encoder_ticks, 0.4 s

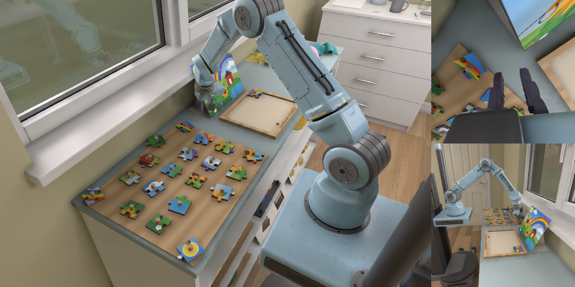R joints 15 47 -8 93 -1 34 -6, 616 -213 880, 16 -10 -98, -49 -87 0, 25. Torso joints 530. Base. Camera 72 604 1504, 40 -67 -63, -86 -51 0
2223,2582,1961,3110,2034,2434,1982,25,530,0,0,2048

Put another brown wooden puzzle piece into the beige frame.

2144,2599,1970,3104,2035,2379,2015,25,530,0,0,2048
